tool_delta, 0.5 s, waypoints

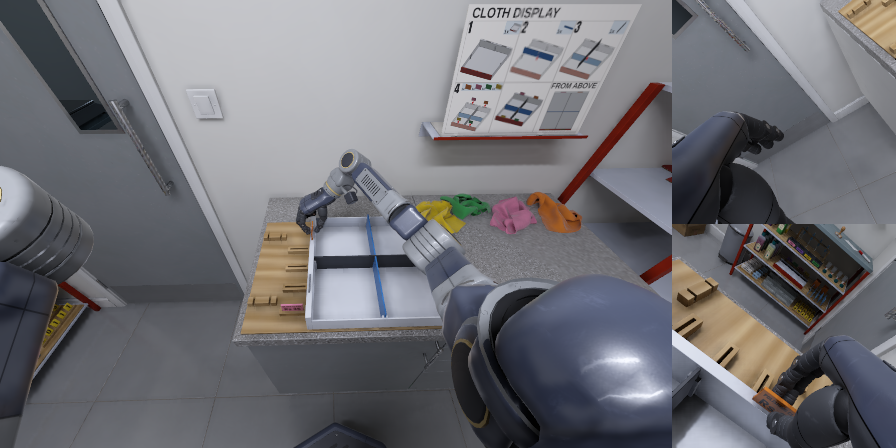R -72 544 532, -7 99 -9, -99 -8 -15, 11, tips 14 34 124, 20 61 125, 6 59 125, -10 42 57, -22 41 51. L -486 381 37, 1 100 0, 11 0 -99, 96, tips 15 12 123, 21 -106 124, 4 -106 125, -13 -107 122, -28 -104 102. Base. Head -26 44. Camera 645, 0 70 71, 100 0 0

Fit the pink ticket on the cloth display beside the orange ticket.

R500500500500500500509t501495500i503503500m500505500r500498508l500498508 L499500500 B500500500
